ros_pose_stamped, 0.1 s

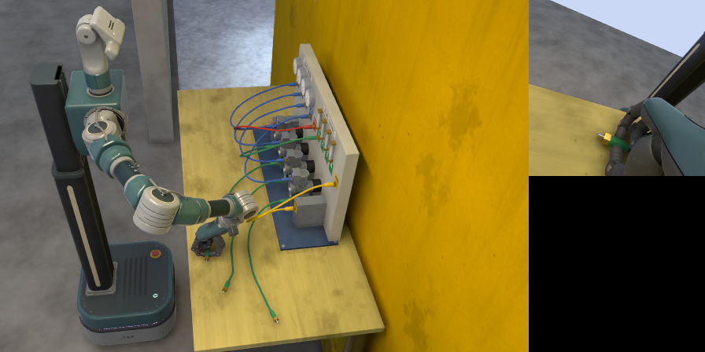R 342 -366 -5, -6 -23 -97, -97 22 0, 1, tips 18 36 105, 19 58 108, 6 45 62, -10 43 55, -22 42 51. Base. Camera 310 -1386 1295, 14 72 -68, 99 -15 5
pose: {position: {x: 0.3418, y: -0.3655, z: -0.0046}, orientation: {x: 0.619, y: -0.777, z: 0.074, w: 0.094}}
gripper: {position: 0.0005}
thumb: {thumb_x: 0.0176, thumb_y: 0.0358, thumb_z: 0.1055}
index: {index_x: 0.0194, index_y: 0.0580, index_z: 0.1078}
middle: {middle_x: 0.0064, middle_y: 0.0448, middle_z: 0.0625}
ring: {ring_x: -0.0100, ring_y: 0.0432, ring_z: 0.0554}
little: {little_x: -0.0218, little_y: 0.0415, little_z: 0.0508}
base: {forward: 0.0000, left: 0.0000, turn_left: 0.000}

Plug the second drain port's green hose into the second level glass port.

pose: {position: {x: 0.3420, y: -0.3653, z: 0.0012}, orientation: {x: 0.619, y: -0.777, z: 0.074, w: 0.094}}
gripper: {position: 0.0000}
thumb: {thumb_x: 0.0187, thumb_y: 0.0450, thumb_z: 0.1010}
index: {index_x: 0.0205, index_y: 0.0482, index_z: 0.1029}
middle: {middle_x: 0.0064, middle_y: 0.0445, middle_z: 0.0631}
ring: {ring_x: -0.0101, ring_y: 0.0437, ring_z: 0.0551}
little: {little_x: -0.0214, little_y: 0.0415, little_z: 0.0508}
base: {forward: 0.0000, left: 0.0001, turn_left: 0.000}
